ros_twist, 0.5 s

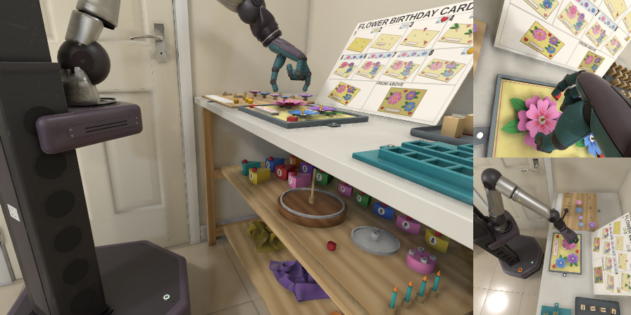R 420 -407 848, 0 -1 -100, 41 -91 1, 46, tips 15 4 123, 15 88 123, 6 43 75, -10 40 66, -21 39 59. Base. Camera -352 -697 901, 81 50 -31, 52 -85 0

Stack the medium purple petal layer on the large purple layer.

twist: {linear: {x: 0.169, y: 0.036, z: -0.017}, angular: {x: 0.02, y: 0.00, z: 0.60}}
gripper: {position: 0.033}
thumb: {thumb_x: 0.001, thumb_y: 0.016, thumb_z: -0.012}
index: {index_x: 0.000, index_y: -0.015, index_z: -0.013}
middle: {middle_x: 0.000, middle_y: 0.000, middle_z: -0.003}
ring: {ring_x: 0.000, ring_y: 0.002, ring_z: -0.004}
little: {little_x: -0.001, little_y: 0.000, little_z: -0.002}
cmd_vel: {linear: {x: 0.000, y: 0.000}, angular: {z: 0.000}}
